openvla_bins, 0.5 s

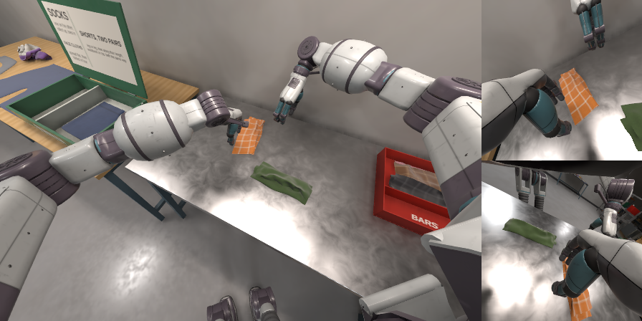R 206 -202 774, 0 60 80, -69 58 -44, 56, tips 21 20 153, 30 96 154, 6 96 154. L -28 -109 741, 1 58 82, -26 79 -55, 56, tips 21 -20 153, 30 -96 155, 5 -97 155. Base. Head -14 54. Camera 674, 0 -58 -81

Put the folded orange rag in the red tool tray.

128 128 128 128 128 128 120 128 128 128 128 128 128 128 128 128 166 134 184 130 132 134 120 128 128 128 128 128 128 128 128 128 128 128 128 128 128
